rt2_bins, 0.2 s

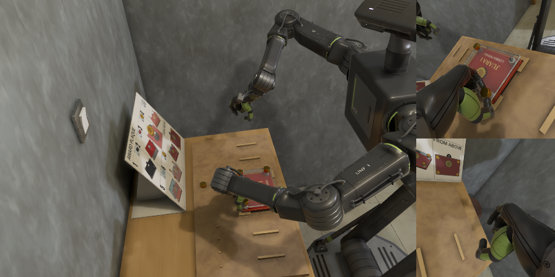R 442 -302 130, 1 0 -100, 64 -77 1, 21, tips 17 22 106, 17 72 108, 7 43 74, -10 41 65, -21 39 60. L 487 73 43, 0 0 -100, 44 90 0, 11, tips 17 -28 106, 17 -65 108, 6 -44 74, -10 -40 66, -21 -40 59. Base. Camera 550 970 992, 2 -80 -59, -99 6 -11

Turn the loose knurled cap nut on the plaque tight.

0 128 128 128 128 128 128 200 128 128 128 128 128 128 128 128 128 128 128 128 128 128 128 128 127 128 127 128 44 255 128 126 127 128 130 127 128 128 126 128 128 126 128 128 126 128 128 128
